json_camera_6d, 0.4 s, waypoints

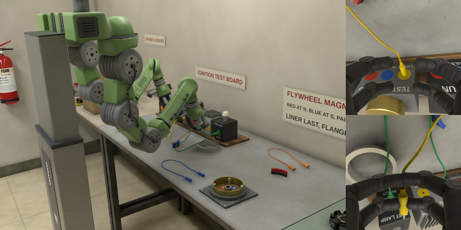R 117 62 1691, 22 72 66, -55 -47 69, 0, tips 17 -5 129, 18 3 129, -18 10 128, -18 -11 128. L -11 -28 1951, 36 89 28, -31 -17 93, 24, tips 18 20 131, 18 -20 131, -18 -20 131, -18 20 131. Base. Camera 673, -5 -95 -30
{"right": {"position": [0.117, 0.062, 1.691], "rotation": [-0.804, 0.515, -0.298, -0.554, -0.466, 0.690], "gripper": 0.000, "thumb": [0.017, -0.005, 0.129], "index": [0.018, 0.003, 0.129], "middle": [-0.018, 0.010, 0.128], "ring": [-0.018, -0.011, 0.128]}, "left": {"position": [-0.011, -0.028, 1.951], "rotation": [-0.877, 0.430, -0.216, -0.314, -0.169, 0.934], "gripper": 0.024, "thumb": [0.018, 0.020, 0.131], "index": [0.018, -0.020, 0.131], "middle": [-0.018, -0.020, 0.131], "ring": [-0.018, 0.020, 0.131]}, "base": [0.000, 0.000, 0.000]}

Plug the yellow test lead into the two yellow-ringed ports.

{"right": {"position": [0.108, 0.088, 1.779], "rotation": [-0.852, 0.226, -0.472, -0.510, -0.562, 0.652], "gripper": 0.000, "thumb": [0.018, 0.018, 0.108], "index": [0.018, -0.030, 0.095], "middle": [-0.018, -0.023, 0.097], "ring": [-0.018, 0.023, 0.098]}, "left": {"position": [-0.050, -0.050, 1.926], "rotation": [-0.857, 0.226, 0.462, 0.161, -0.736, 0.658], "gripper": 0.024, "thumb": [0.018, 0.020, 0.131], "index": [0.018, -0.020, 0.131], "middle": [-0.018, -0.020, 0.131], "ring": [-0.018, 0.021, 0.131]}, "base": [0.000, 0.000, 0.000]}
